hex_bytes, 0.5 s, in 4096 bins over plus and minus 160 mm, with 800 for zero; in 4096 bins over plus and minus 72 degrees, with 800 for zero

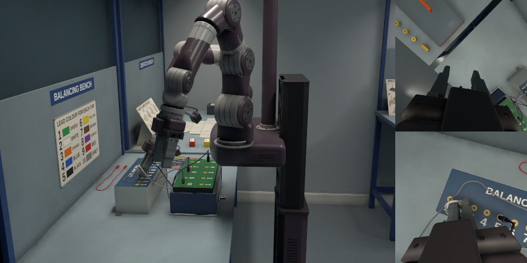R -228 546 1562, -51 83 -21, -39 0 92, 10. L -104 357 1111, -23 97 -11, -48 -1 88, 50. Base. Camera 696, 0 24 97, 100 2 0

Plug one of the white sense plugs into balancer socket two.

7967FC87F800800800FF77FA7FC7FC800800800776800800800
